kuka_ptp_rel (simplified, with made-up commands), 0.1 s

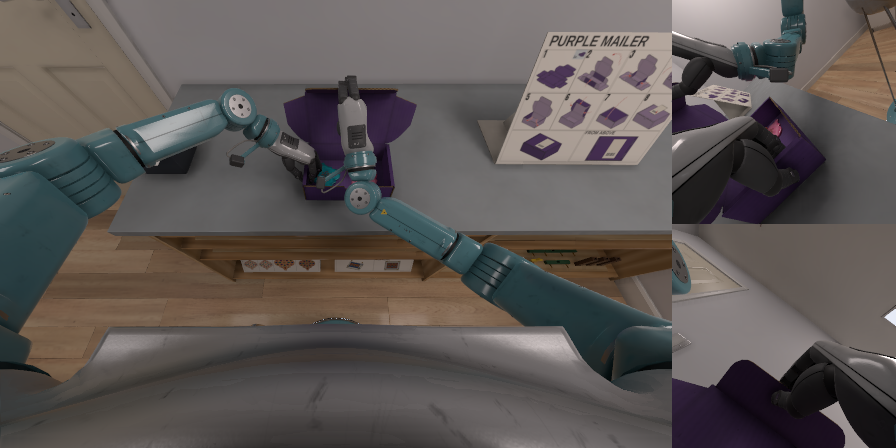R joints 41 13 -59 88 -100 -54 114, 608 -13 991, 99 15 -1, 1 1 100, 0, tips 14 40 123, 16 55 124, 4 53 125. L joints 78 30 -83 72 112 -56 -67, 538 77 799, 0 -11 -99, 6 99 -11, 3, tips 16 -36 124, 22 -55 126, 5 -54 125. Torso joints 245. Base. Head 0 63. Camera 157 0 1278, 45 0 -89, 0 -100 0

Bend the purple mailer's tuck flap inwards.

R: PTP_REL {A1 0.38, A2 -0.86, A3 -1.40, A4 -3.82, A5 -3.24, A6 -3.62, A7 3.60}
L: GRIP(0.0)
